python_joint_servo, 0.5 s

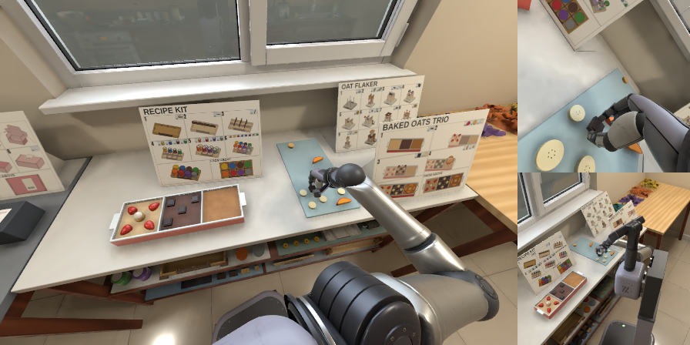R joints 136 122 47 125 -123 -66 22, 380 -387 35, 0 0 -100, 99 -17 0, 11, tips 13 22 105, 13 55 106, 6 37 58, -8 34 52. Torso joints 658. Base. Head -26 49. Camera 120 -36 568, 59 -28 -76, -43 -90 0
arm.servo_j([2.374, 2.132, 0.818, 2.188, -2.139, -1.159, 0.376])
arm.gripper.move(0.011)
arm.move_thumb(0.013, 0.022, 0.105)
arm.move_index(0.013, 0.055, 0.106)
arm.move_middle(0.006, 0.037, 0.058)
arm.move_ring(-0.008, 0.034, 0.052)
torso.move(0.658)
base.move(0.000, 0.000, 0.000)
head.move(-0.446, 0.857)

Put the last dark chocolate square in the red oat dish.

arm.servo_j([2.451, 1.943, 0.838, 2.310, -1.906, -1.221, 0.317])
arm.gripper.move(0.000)
arm.move_thumb(0.014, 0.031, 0.103)
arm.move_index(0.013, 0.046, 0.104)
arm.move_middle(0.006, 0.037, 0.054)
arm.move_ring(-0.008, 0.034, 0.049)
head.move(-0.447, 0.857)
